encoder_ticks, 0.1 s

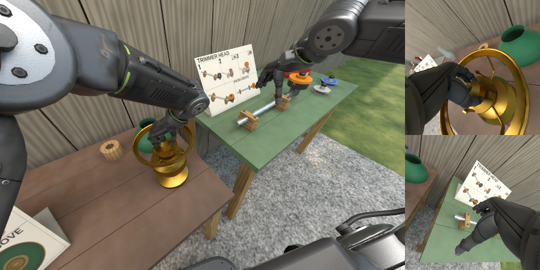R joints -4 119 19 116 100 -58 38, 469 -330 1061, 0 0 -100, 100 0 0, 81, tips 13 -10 103, 18 89 104, 3 90 105, -11 90 102, -24 88 86. L joints 132 -16 -139 83 125 -81 137, 491 -1 917, -4 4 -100, -33 -94 -2, 32, tips 13 -17 105, 20 -61 105, 5 -63 105, -9 -36 47, -19 -35 43. Torso joints 613. Base. Camera 131 -26 1287, 68 -20 -70, -28 -96 0
2000,3404,2268,3369,3188,1384,2484,81,13,-10,103,18,89,104,3,90,105,-11,90,102,-24,88,86,3544,1863,467,2992,3470,1130,3612,32,13,-17,105,20,-61,105,5,-63,105,-9,-36,47,-19,-35,43,613,0,0,2048

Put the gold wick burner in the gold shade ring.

1998,3406,2269,3368,3189,1385,2485,81,13,-10,103,18,89,104,3,90,105,-11,90,102,-24,88,86,3552,1888,489,3044,3404,1164,3584,17,14,-37,100,19,-54,104,5,-52,102,-9,-36,46,-18,-35,43,613,0,0,2048
